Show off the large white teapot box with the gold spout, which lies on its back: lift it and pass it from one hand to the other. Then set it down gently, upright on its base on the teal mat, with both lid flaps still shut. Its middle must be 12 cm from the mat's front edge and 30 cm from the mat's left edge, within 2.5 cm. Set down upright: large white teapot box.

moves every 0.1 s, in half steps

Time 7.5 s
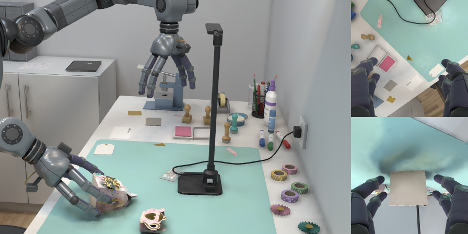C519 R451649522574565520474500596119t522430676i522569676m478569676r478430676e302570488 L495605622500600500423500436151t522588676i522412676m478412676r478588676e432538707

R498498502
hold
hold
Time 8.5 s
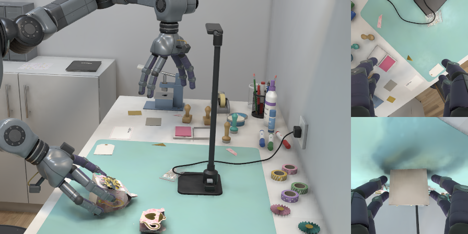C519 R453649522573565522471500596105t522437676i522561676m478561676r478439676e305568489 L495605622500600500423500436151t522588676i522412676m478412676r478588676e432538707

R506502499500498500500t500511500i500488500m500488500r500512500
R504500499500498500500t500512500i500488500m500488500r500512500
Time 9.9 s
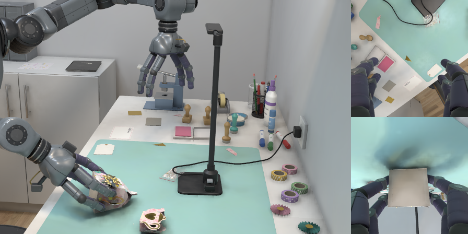C519 R454646523573565523470500595075t522450676i522545676m478542676r478455676e306566489 L493604619499600498423498436146t522583676i522418676m478418676r478582676e432538707

R495450503505498487500 L454468449484502501500t500489500i500511500m500511500r500489500
R493448505507498475500 L446464439481502502500t500492500i500511500m500511500r500489500
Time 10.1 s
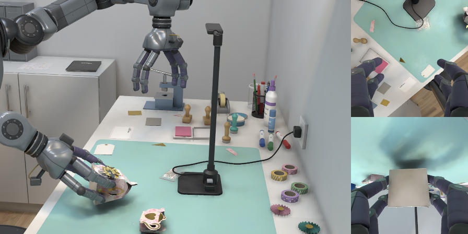C519 R453640523577559524469500595075t522450676i522545676m478542676r478455676e303565489 L487600613499600491422494437132t522575676i522425676m478425676r478575676e431538708

R493446505509498469500 L443462431479502504500t500494500i500511500m500511500r500489500
R492444507511496466500 L442462428477504503500t500495500i500511500m500511500r500489500
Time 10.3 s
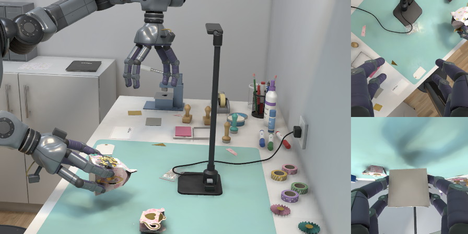C519 R453634524583549527469501595075t522450676i522545676m478542676r478455676e297571487 L481596605498599483422488439120t522571676i522432676m478432676r478568676e431540709

R490444508512496464500 L441464430475504503500t500494500i500509500m500509500r500491500e498508508
R489446512510496463500 L441464430472502504500t500493500i500504500m500504500r500496500
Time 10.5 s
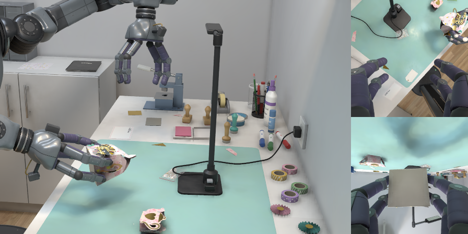C519 R452627525588537530468501595075t522450676i522545676m478542676r478455676e290579487 L474592597497596474421481441112t522568676i522437676m478437676r478563676e431541710

R487448512510496461500 L442466428471504504500t500492500i500503500m500503500r500497500
R487452512512496462500 L444470427469504503500t500500501i500506500m500506500r500494500
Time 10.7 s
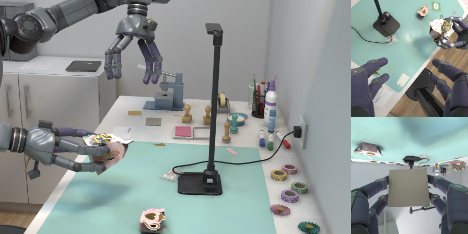C519 R451621526592523532466503594075t522450676i522545676m478542676r478455676e285589488 L467588589495593463421474445106t522563676i522438676m478438676r478562676e432543710

R489456512512498462500 L446472427468504505500t500489501i500524499m500524499r500476499
R488456516510498461500 L446474429466504505500t500497500i500501500m500501500r500499500
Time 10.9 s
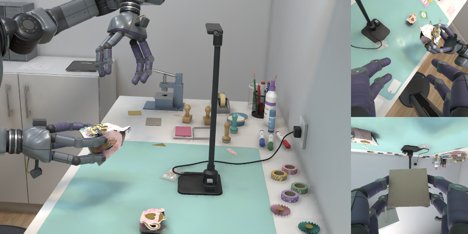C519 R450615528594509534466503594075t522450676i522545676m478542676r478455676e281599491 L461585580493588453421466449090t522559677i522450676m478450676r478550676e432546710

R486460515510496463500 L451480432464504505500t500498499i500494500m500494500r500506500
R486460517512496464500 L456486437462504504500i500488500m500488500r500512500
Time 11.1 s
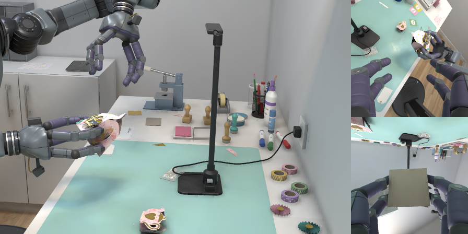C519 R448610530593496535465505594075t522450676i522545676m478542676r478455676e279607495 L456583573490581442421458456098t522560676i522443676m478443676r478557676e432548711

R486464519512498462500 L463494443462504504500
R485468521510498461500 L472500449464504505500
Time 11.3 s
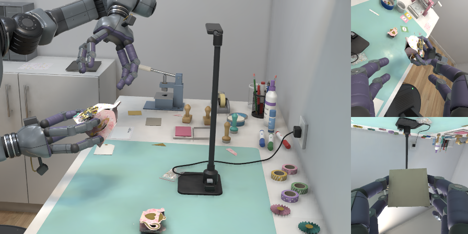C519 R447607531592485536465506593075t522450676i522545676m478542676r478455676e278615499 L452582568489574434421453461101t522561676i522440676m478440676r478560676e431549713

R485470521510498465500 L478504459466504505500
R487474522511498470500 L485508466471504504500
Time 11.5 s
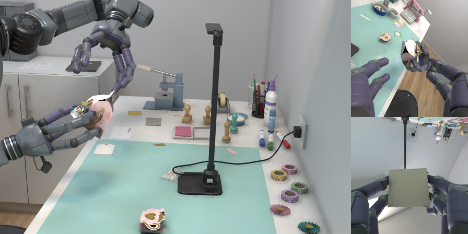C519 R445602534588469536465507593075t522450676i522545676m478542676r478455676e278621503 L449582562486563424421446470102t522561676i522440676m478440676r478560676e431551714

R488482518509498475500 L491510474477502501500
R491486512506498481500e508514512 L496510481484500501500
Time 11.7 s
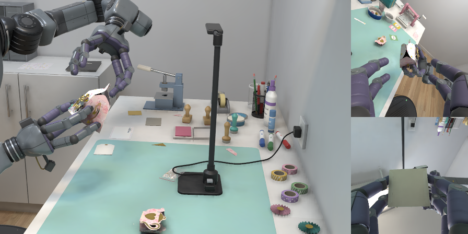C519 R443600536585461535465508593075t522450676i522545676m478542676r478455676e279625506 L448583559485557419421444475102t522561676i522440676m478440676r478560676e430552714

Re505504503
L500504498498500502500
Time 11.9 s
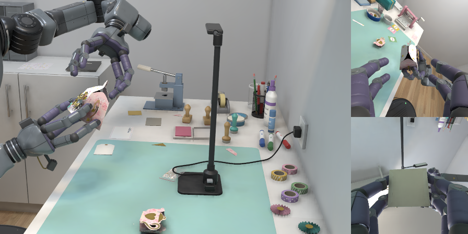C519 R443599537584459535465508593075t522450676i522545676m478542676r478455676e280625506 L448583558485555418421443476102t522561676i522440676m478440676r478560676e430553715

hold
hold
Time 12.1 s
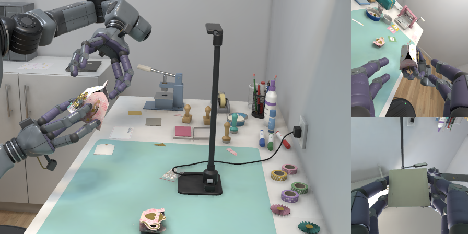C519 R443599537584458535465508593075t522450676i522545676m478542676r478455676e280625506 L448583558484555418422443476102t522561676i522440676m478440676r478560676e430553715

L497508485500502500500t500494500i500504500m500504500r500496500
L494518470502502502500i500505500m500505500r500495500
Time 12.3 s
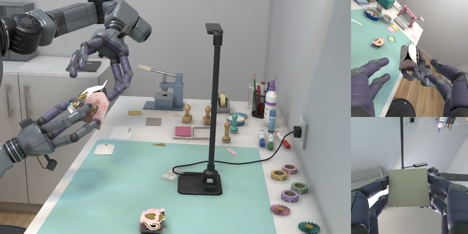C519 R443599537584458535465508593075t522450676i522545676m478542676r478455676e280625506 L448584557484555418421443477100t522560676i522440676m478440676r478560676e432554714

L495528458502502502500
L496532452502502502500i500503500m500503500r500497500
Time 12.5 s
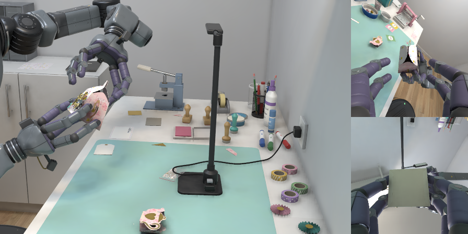C519 R443599537584459535465508593075t522450676i522545676m478542676r478455676e280625506 L447587552482556419422442477092t522555676i522444676m478444676r478556676e436557710

L492530453t500497500i500505500m500505500r500495500
L493528458t500497500i500505500m500505500r500495500
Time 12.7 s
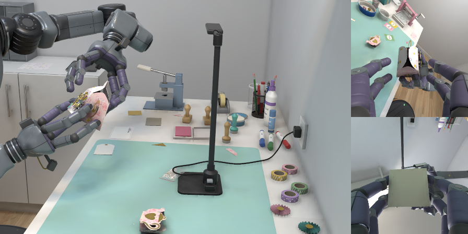C519 R443600537584459535465508593075t522450676i522545676m478542676r478455676e280625506 L446592546481556419422441477088t522554676i522447676m478447676r478553676e441562705

L493522468t500490500i500512500m500512500r500488500
L495516476t500489500i500512500m500512500r500488500
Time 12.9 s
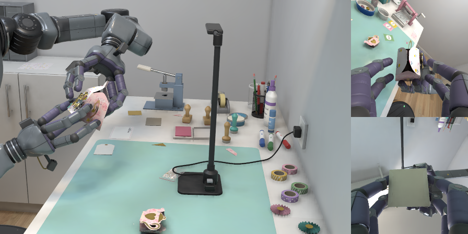C519 R443600537584459535465508593075t522450676i522545676m478542676r478455676e280625506 L446593543482556419422441477082t522551676i522450676m478450676r478550676e444566702

L497508487t500489500i500512500m500512500r500488500
Lt500488500i500512500m500501500r500488500
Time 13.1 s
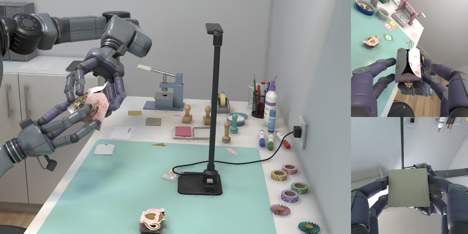C519 R443600536584459535465508593075t522450676i522544676m478542676r478455676e280625506 L446595541482556419422441477064t522542676i522459676m478455676r478543676e446568700

Lt500488500i500512500m500499500r500501500
R498500502500500498500 Lt500498499i500503499m500505499r500497499
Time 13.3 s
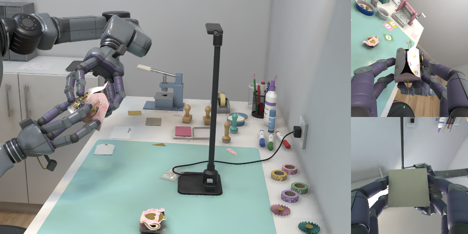C519 R443600536584459535465508593075t522450676i522544676m478542676r478455676e280625506 L445594542482556419422441477061t522540677i522459677m478454676r478543677e446568700

Lt500498498i500507498m500511498r500494498
Li500507498m500511499
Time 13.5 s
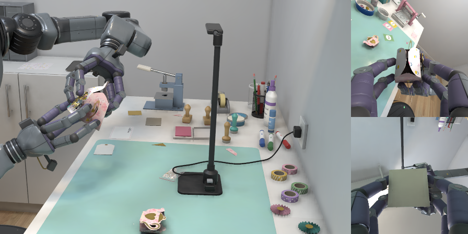C519 R443599537584458535465508593075t522450676i522544676m478542676r478455676e280625506 L445595541482556419422442477062t522542676i522460676m478456676r478542676e446568700

R500500500 Lt500496499m500508499
R500500500 Li500505499
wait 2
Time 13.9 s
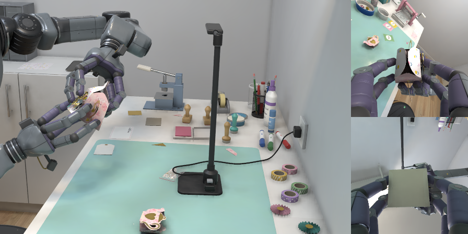C519 R443599537584458535465508593075t522450676i522544676m478542676r478455676e280625506 L446595541482556419422442477062t522542676i522460676m478456676r478542676e446568700

Rt500502500i500497500m500497500r500504500
R498502500t500499500i500499500m500500501r500501500
R496502499t500498500i500502500m500501500r500499500
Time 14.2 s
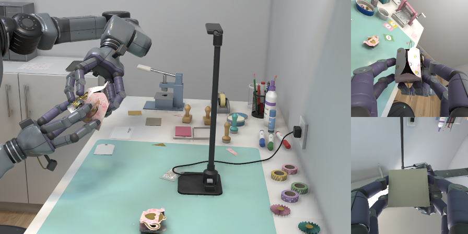C519 R443599537584458535465508593076t522450676i522545676m478543676r478454676e280625506 L446595541482556419422442477062t522542676i522460676m478456676r478542676e446568700

R494502499t500497500i500503500m500502500r500497500
R491504496t500496500i500504500m500504499r500496500
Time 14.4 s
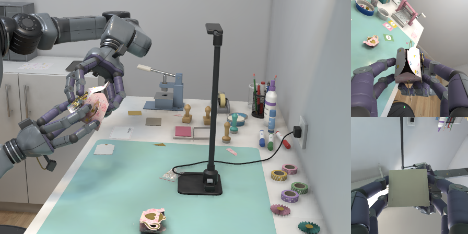C519 R442600536584458535465508593079t522448676i522547676m478544676r478453676e279625506 L445595541482556419422441477062t522541676i522460676m478456676r478542676e446568700

R487506493t500493500i500510500m500512500r500490500
R481508492t500486500i500516500m500519500r500484500 L501502504501502496500
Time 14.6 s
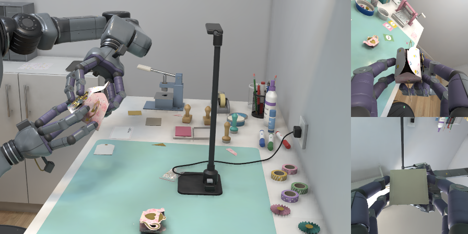C519 R441601536584458535465508593086t522445676i522550676m478547676r478449676e278625506 L446594541482556419422441477062t522541676i522460676m478456676r478541676e446568700

R472512490t500491500 L502504509504506491500
R461518483 L505508515507508485500
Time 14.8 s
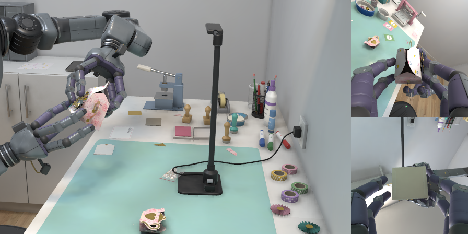C519 R438602535584458535465508593105t522436676i522561676m478560676r478439676e275624506 L446595542482557420420444478062t522541676i522460676m478456676r478541676e445567700

R455522480 L508514520508510481500
R453524480 L512528529509512477500
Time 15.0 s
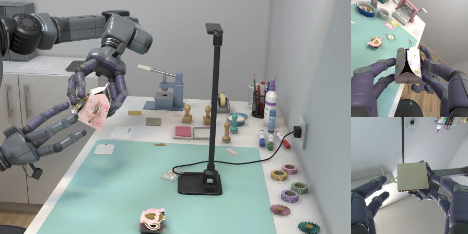C519 R434604533584458535465508593108t522436676i522563676m478563676r478436676e270623506 L447596544483560422417449479062t522541676i522460676m478456676r478541675e445567701

R457520483e460480494 L516542538510514473500
R466516487 L519554545510514472500
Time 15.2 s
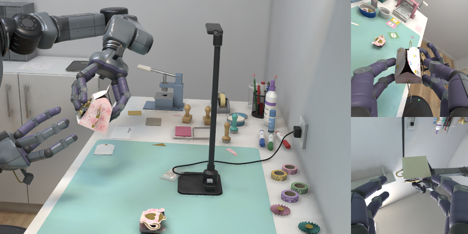C519 R428607530584458535465508593108t522436676i522563676m478563676r478436676e266621505 L449601549486565425410460483062t522541676i522460676m478456676r478541675e443564703

R476512489 L521564545512514472500
R485508495 L521572545512514472500
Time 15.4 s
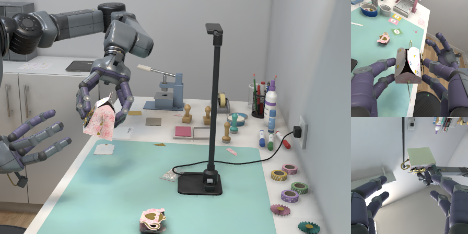C519 R425608529584458535465508593108t522436676i522563676m478563676r478436676e263620505 L451608554489569429405471486062t522541676i522460676m478456676r478541675e441561706

R491506496 L519580543512514472500
L516586540512514472500
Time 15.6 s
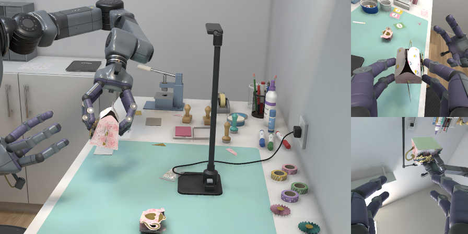C519 R424609529584458535465508593108t522436676i522563676m478563676r478436676e262620505 L454617559493573432402482491062t522541676i522460676m478456676r478541675e439558707

L513588534512514474500
L511582525509512475500
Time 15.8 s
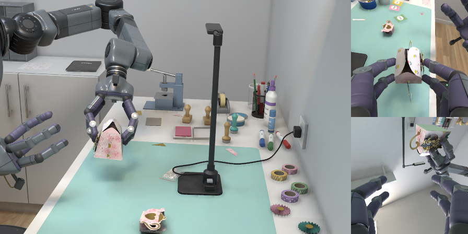C519 R424609529584458535465508593108t522436676i522563676m478563676r478436676e262619505 L455627563497576436400493496062t522541676i522460676m478456676r478541675e438557708

L506574518509510479500
L502560509
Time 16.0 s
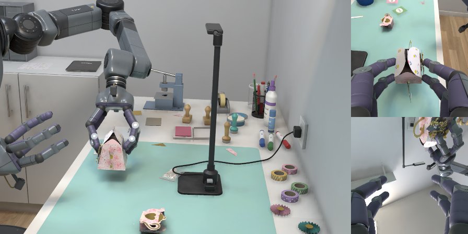C519 R424609529584458535465508593108t522436676i522563676m478563676r478436676e262620505 L456636565501578438400501500062t522541676i522460676m478456676r478541675e439558707

L501544504
L502524502
